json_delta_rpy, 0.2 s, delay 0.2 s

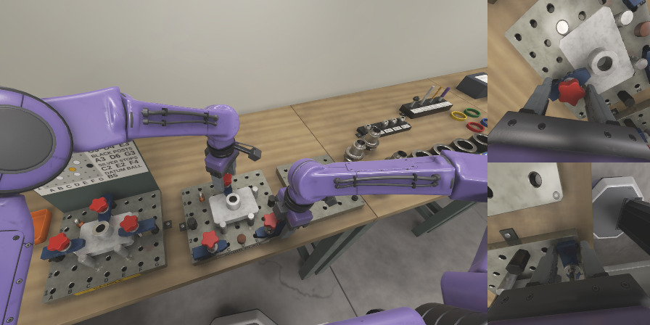R 362 -162 15, -2 17 -98, -99 -13 0, 42. L 509 -25 73, -1 0 -100, -80 60 0, 58. Base. Camera 127 -14 588, 64 -11 -76, -17 -99 0

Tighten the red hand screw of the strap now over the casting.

{"left": {"position": {"x": 0.3, "y": -0.7, "z": 0.0}}}
